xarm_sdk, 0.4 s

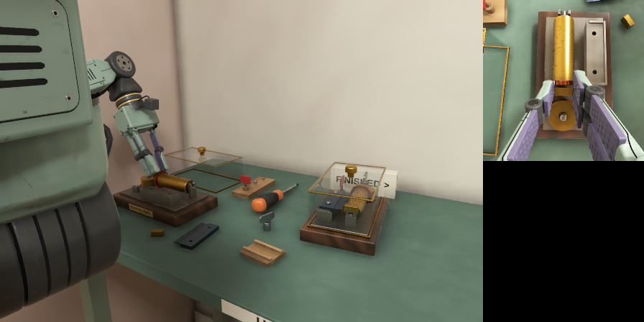R 680 283 907, -6 -46 -88, -99 14 0, 24. Base. Camera 80 -282 1143, 84 47 -28, 48 -88 -3
arm.set_servo_cartesian([680.0, 283.3, 906.7, -180.0, -27.8, -97.9])
arm.set_gripper_position(168)
base.move(0.0, 0.0, 0.0)

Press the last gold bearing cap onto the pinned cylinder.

arm.set_servo_cartesian([680.0, 283.4, 907.1, -180.2, -27.7, -97.9])
arm.set_gripper_position(236)
